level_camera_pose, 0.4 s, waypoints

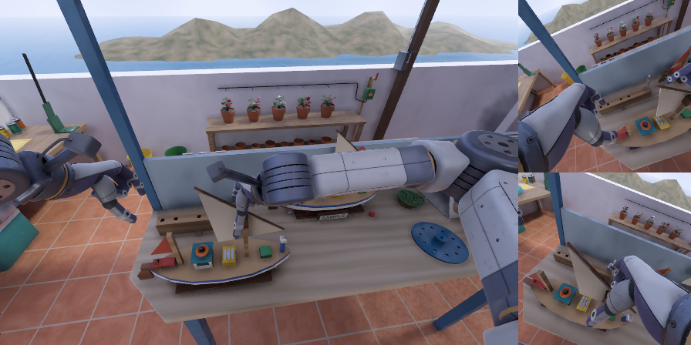R -55 376 330, -36 93 -5, -13 0 99, 72, tips 15 -12 123, 15 106 124, 6 44 74, -10 40 66, -21 39 59. L -255 314 301, 31 95 7, 18 1 -98, 40, tips 15 -9 124, 15 -84 125, 6 -43 74, -10 -40 66, -21 -39 60. Base. Camera 640, 0 61 79, 100 0 0
R486594332464593495487500599072t500500500i500500500m500500500r500500500l500500500 L436579325531595507518501402040t500500500i500500500m500500500r500500500l500500500 B500500500

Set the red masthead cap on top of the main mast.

R505590336465593500502501600045t500515502i500476502l501500499 L436578325531595507518501402040i500499500l501501500
